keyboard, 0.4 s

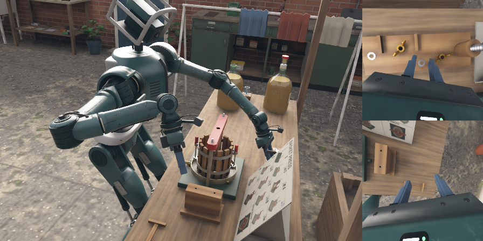R 32 593 815, 28 92 -28, 9 -32 -94, 60. L 491 875 1315, 36 90 -23, -54 1 -84, 31. Base. Camera 913, 2 46 89, 100 -5 0

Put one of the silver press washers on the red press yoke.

L> f3
